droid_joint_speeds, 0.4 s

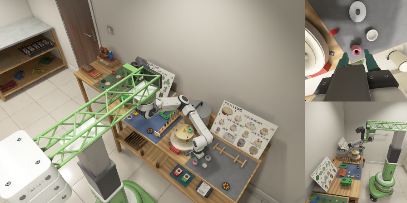R joints 2 63 108 107 -59 -83 -101, 484 -325 862, 0 1 -100, -25 -97 -1, 51. Torso joints 524. Base. Camera -303 -682 2305, 51 49 -71, 67 -74 -4

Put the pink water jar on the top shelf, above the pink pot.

[-0.01, -0.04, 0.03, -0.04, 0.05, 0.04, 0.02, 0.46, 0.000, 0.000, 0.000, 0.000]
